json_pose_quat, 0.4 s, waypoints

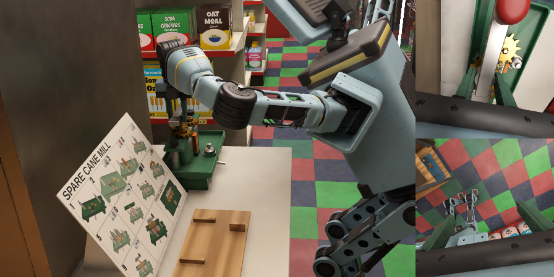R 292 -318 299, 0 0 -100, 0 -100 0, 110. L 541 341 180, 1 -1 -100, -97 -25 0, 33. Base. Camera -140 1485 741, 41 -80 -44, -90 -42 -7
{"right": {"position": [0.292, -0.318, 0.299], "rotation": [0.000, -1.000, 0.000, -0.001], "gripper": 0.110}, "left": {"position": [0.541, 0.341, 0.180], "rotation": [0.001, 0.790, -0.614, 0.005], "gripper": 0.033}, "base": [0.000, 0.000, 0.000]}

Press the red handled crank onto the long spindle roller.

{"right": {"position": [0.293, -0.318, 0.299], "rotation": [0.000, -1.000, 0.000, 0.000]}, "left": {"position": [0.541, 0.341, 0.167], "rotation": [0.002, 0.790, -0.614, 0.003], "gripper": 0.000}}
